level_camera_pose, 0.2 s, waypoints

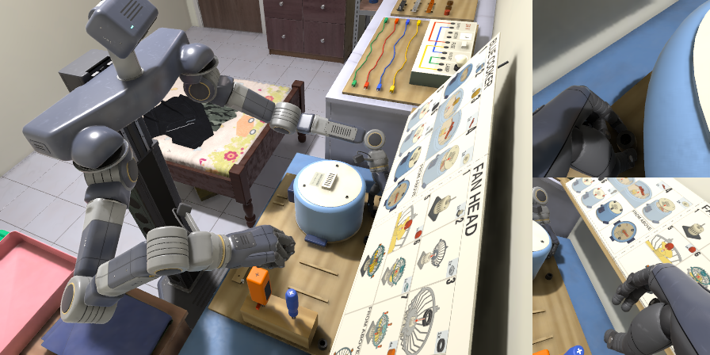R -51 650 412, 32 94 12, 88 -35 32, 30, tips 15 24 125, 24 70 125, 6 69 125, -10 40 66, -22 39 60. L 259 976 766, -33 91 -26, -63 0 77, 10, tips 15 -29 124, 15 -63 125, 6 -44 73, -10 -40 64, -21 -39 58. Base. Camera 1003, -7 71 70, 99 10 0
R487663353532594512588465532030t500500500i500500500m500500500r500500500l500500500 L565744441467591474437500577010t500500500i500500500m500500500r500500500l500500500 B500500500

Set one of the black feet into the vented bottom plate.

L565744441467591474437500577000t501488497i502511497m500500497r500500497l501499497
